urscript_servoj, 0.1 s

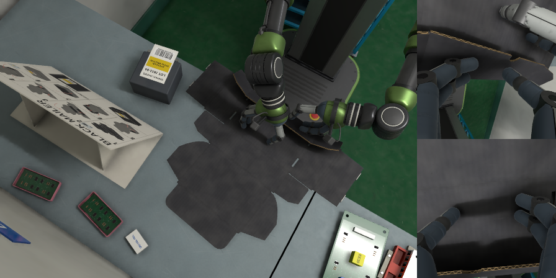R joints -19 13 72 32 -60 102, 577 -18 821, 23 -7 -97, -14 -99 4, 70, tips 0 -43 146, 12 44 147, -12 43 147. L joints 4 1 80 76 -81 79, 501 70 855, 17 -55 -82, 11 -82 57, 35, tips 0 29 145, 12 -18 143, -12 -28 147. Torso joints 715. Base. Camera 964 36 1812, -28 -16 -95, -53 85 1
servoj([-0.3271, 0.2345, 1.2646, 0.5669, -1.0557, 1.7774]) # right
rq_move(114) # right
set_thumb([0.000, -0.043, 0.146]) # right
set_index([0.012, 0.044, 0.147]) # right
set_middle([-0.012, 0.043, 0.147]) # right
servoj([0.0763, 0.0229, 1.4034, 1.3206, -1.4084, 1.3835]) # left
rq_move(184) # left
set_thumb([0.000, 0.029, 0.145]) # left
set_index([0.012, -0.018, 0.143]) # left
set_middle([-0.012, -0.028, 0.147]) # left
set_torso([0.715])
set_base([0.000, 0.000, 0.0000])

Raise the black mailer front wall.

servoj([-0.3353, 0.2477, 1.2188, 0.5454, -1.0346, 1.7853]) # right
rq_move(92) # right
set_thumb([0.000, -0.054, 0.146]) # right
set_middle([-0.012, 0.043, 0.148]) # right
servoj([0.0730, 0.0372, 1.3676, 1.3265, -1.4048, 1.3713]) # left
rq_move(157) # left
set_thumb([0.000, 0.029, 0.146]) # left
set_index([0.012, -0.045, 0.149]) # left
set_torso([0.714])
set_base([0.000, 0.000, 0.0004])
